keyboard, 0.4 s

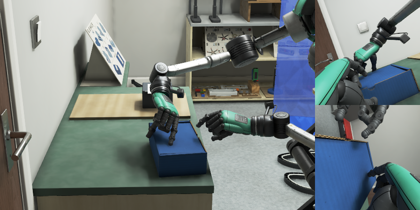R 2 605 1347, -37 83 -42, 59 -14 -79, 62, tips 14 -5 124, 19 100 126, 6 43 74, -10 40 66, -22 39 59. L 157 600 1372, -68 66 32, 71 70 9, 30, tips 15 -21 124, 14 -88 125, 6 -44 74, -10 -40 66, -21 -39 59. Base. Camera 682, 0 35 94, 100 1 0

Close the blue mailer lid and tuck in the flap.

R> f5 s2 i3 e2 j2 x3 index 1 -2 1 L> a19 r11 s2 i1 l7 x5 index 1 14 0
